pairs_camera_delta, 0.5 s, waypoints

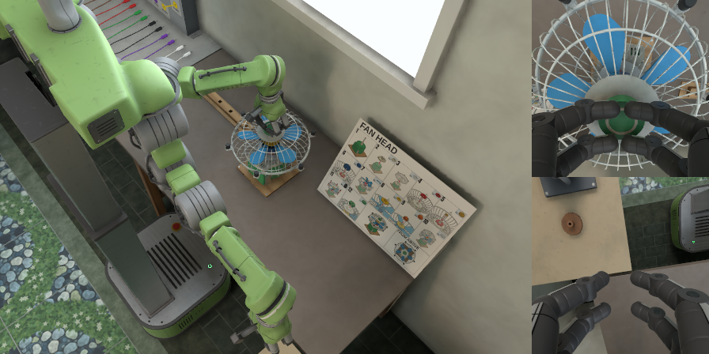R 9 356 1055, 0 54 84, -55 -70 45, 20, tips 19 -18 146, 18 18 147, -18 19 147, -18 -18 147. L 16 -152 1419, 4 50 87, -68 -62 39, 3, tips 18 11 129, 18 -8 129, -18 -9 130, -18 9 130. Base. Camera 1350, 0 -54 -84

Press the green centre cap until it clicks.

R: position x=-1 y=+0 z=+0 grip=+1 thumb thumb_x=+0 thumb_y=+1 thumb_z=+0 index index_x=+0 index_y=+0 index_z=+0 middle middle_x=+0 middle_y=-1 middle_z=-1 ring ring_x=+0 ring_y=+0 ring_z=-1 | L: position x=-2 y=+5 z=+10 grip=+3 thumb thumb_x=+0 thumb_y=+1 thumb_z=+1 index index_x=+0 index_y=-3 index_z=+1 middle middle_x=+0 middle_y=-2 middle_z=+1 ring ring_x=+0 ring_y=+2 ring_z=+1 | base forward=+0 left=+0 turn_left=+0.0
